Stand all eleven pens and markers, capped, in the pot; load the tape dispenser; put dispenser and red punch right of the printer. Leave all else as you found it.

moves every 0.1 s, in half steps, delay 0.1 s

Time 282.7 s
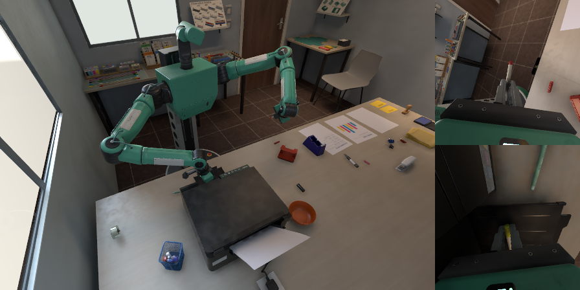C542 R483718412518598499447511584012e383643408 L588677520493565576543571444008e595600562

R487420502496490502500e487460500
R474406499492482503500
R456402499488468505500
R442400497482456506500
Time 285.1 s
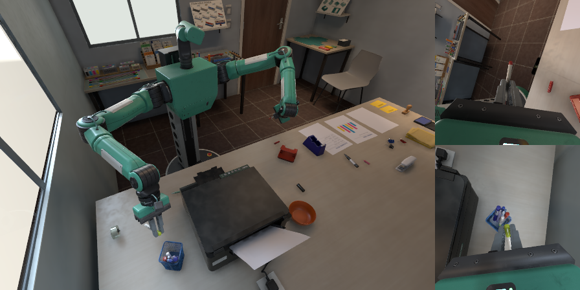C542 R444672327509590458432474431012e369618412 L588677520493565576543571444008e596600562

hold
hold
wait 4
R502496504
hold
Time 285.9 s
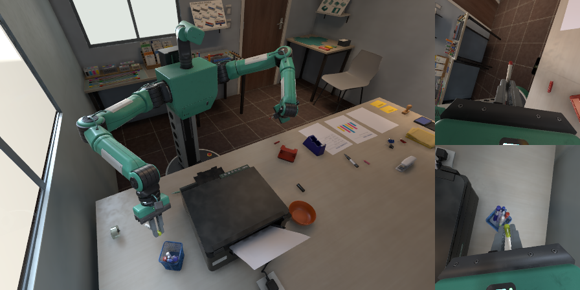C542 R444672327509590458432475431012e369618412 L588677520493565576543571444008e596600562

hold
hold
R502496501494498489508
R506492500485498474500
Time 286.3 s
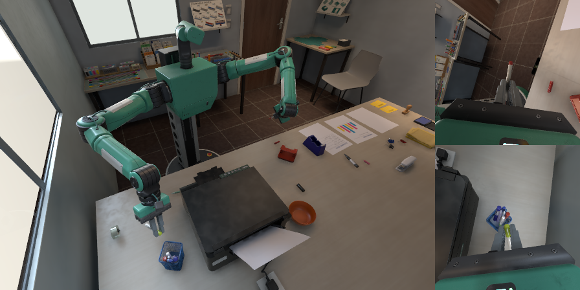C542 R445672328510590457432475431012e369617412 L588677520493565576543571444008e596600562

R505486497479496460500
R508482497475494452500
R510482495473494448500
R511480496472494447500
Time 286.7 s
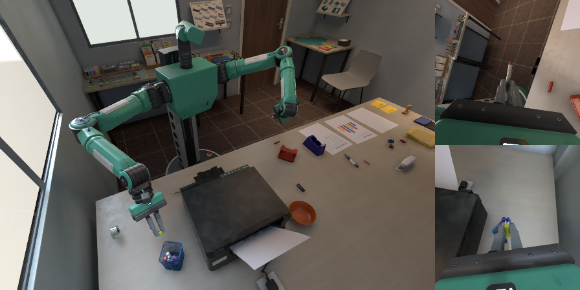C542 R447669327538574445428486432013e357623417 L588677520493565576543571444008e596600562

R511478496469494447500
R508478497471494448500
R503488500479496460500
R502500501485498474500
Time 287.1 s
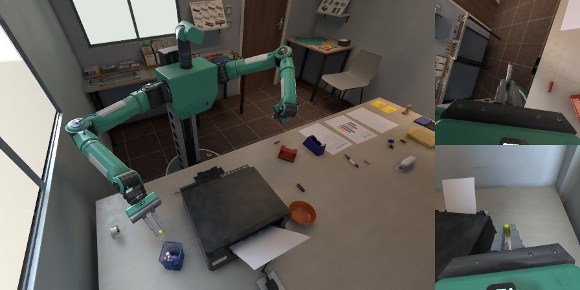C542 R449666325563542435428499430013e346629423 L588677520493565576543571444008e596600562

R503506503487498481500
R503506503487498481500
R502516504492498485500
R498534506494498492500
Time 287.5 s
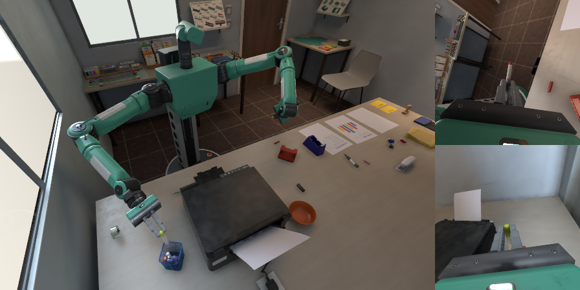C542 R450668326570526433430504429013e344635425 L588677520493565576543571444008e596600562

R499544504
R498554506497500497500
R498558509
R495560509
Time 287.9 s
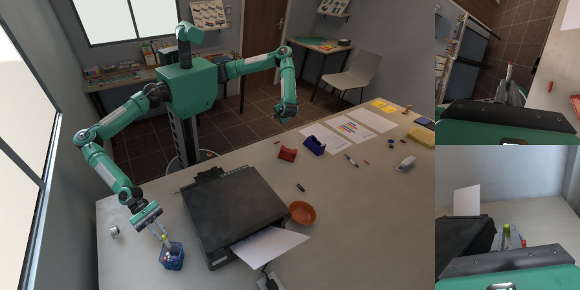C542 R449678326571522433431504428013e344647426 L588677520493565576543571444008e596600562

R497556510499502502500
R498554509
R499550507
R499542504503500500500
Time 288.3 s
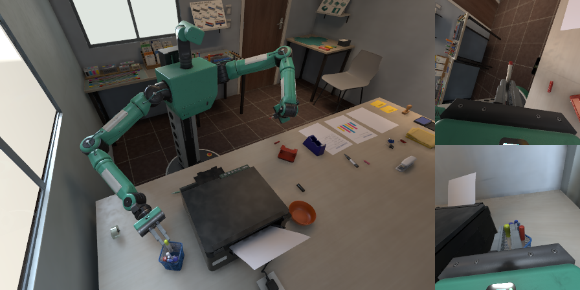C542 R448691328570522432430503428013e345659429 L588677520493565576543571444008e596600562

R500538503
R503530500504500501500
R505526497507500504500
R504514495507500504500
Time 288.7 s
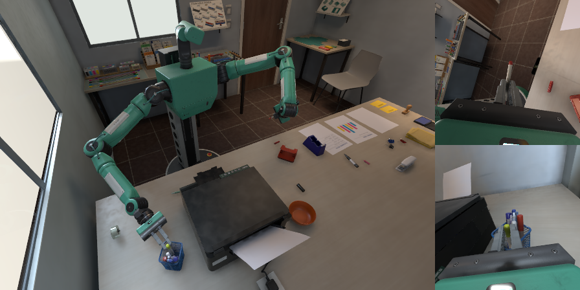C542 R449700327570524433430505428013e347663429 L588677520493565576543571444008e596600562

hold
hold
R499498504
R499498504500500500511
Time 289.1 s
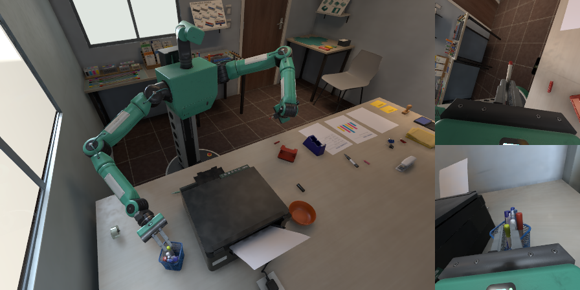C542 R449701326570527434430506429013e348661427 L588677520493565576543571444008e596600562

hold
R500498503
R488488514
R471474531
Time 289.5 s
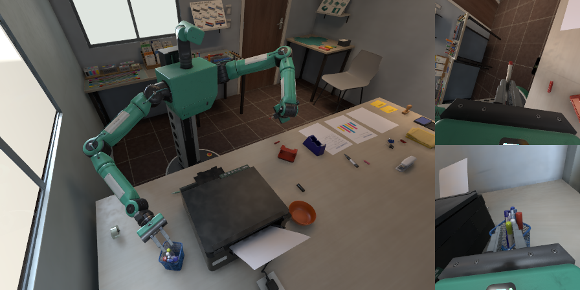C542 R449701327570527434430506429024e348661427 L588677520493565576543571444008e596600562

R466460555506500500500
R473448577513502498500e443468538
R494444595522502496500e446464538
R519446609532502493500
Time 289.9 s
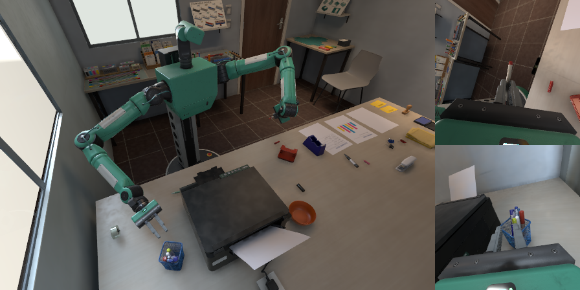C542 R442692340570531435429512430024e337655434 L588677520493565576543571444008e596599562

R535444615536504492500
R540444619538504493500
R542448620539504494500
R547454620539504494500
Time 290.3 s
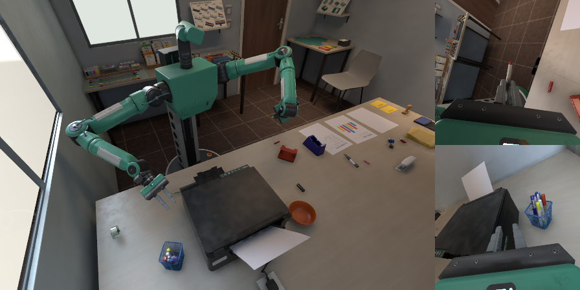C542 R450680364569544443428534439024e330643438 L588677520493565576543571444008e596600562

R554464621539506494500
R561472619539508494500
R567480616539508497500
R572486612539508497500
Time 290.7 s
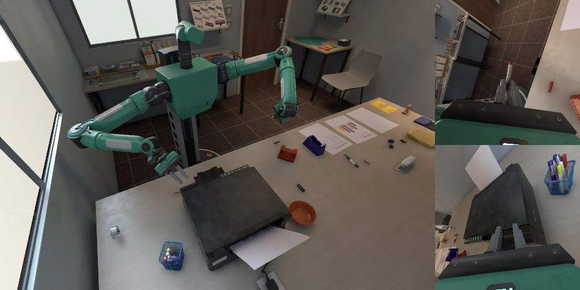C542 R462673390568557454427552457024e332646436 L588677520493565576543571444008e596600562

R578492612537510497500
R581498612535510499500
R578500609536510502500e632568450
R576502611534512503500e641552455
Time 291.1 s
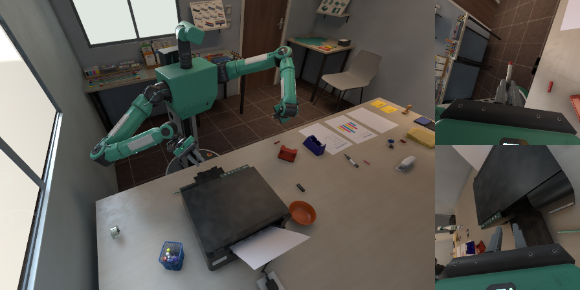C542 R479672415566567466425563479024e354669427 L588677520493565576543571444008e595600562

R572502612533514505500e648554466
R570502615533514505500
R567502616533514505500
R567502616532514506500e650518497
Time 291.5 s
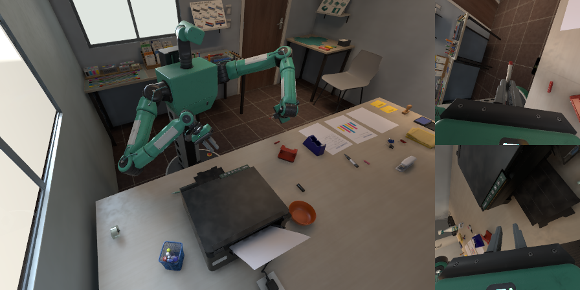C542 R495672439561576478422563504024e387680420 L588677520493565576543571444008e596600562

R564500619532516506500e635476487
R560500618530516508500e620442477
R558502616530516508500e618442488
R561506616532518509500e620462511
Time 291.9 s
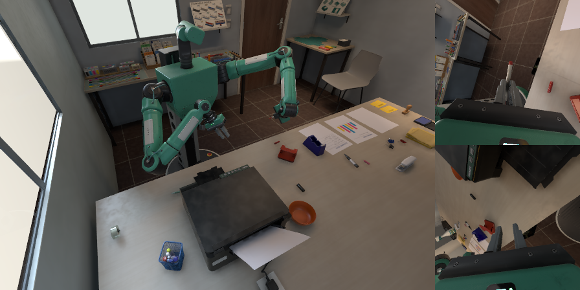C542 R509673465554583489421555527024e418676417 L588677520493565576543571444008e596600562

R565512614532518509500e615470523
R568520611532518509500e605490538
R572530604533518510500
R577540598534520513500
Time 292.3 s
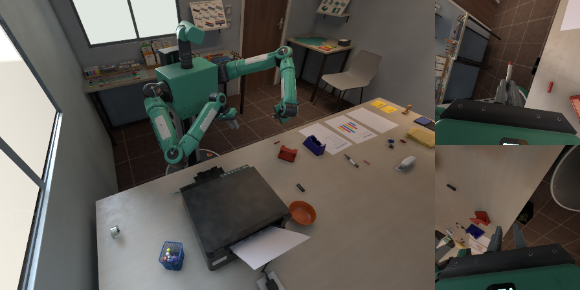C542 R526678493546589504423537552024e450671426 L588677520493565576543571444008e596599562

R579552586531520513500
R582562576531520513500
R580566566529520515500e544552575
R577568561528520514500
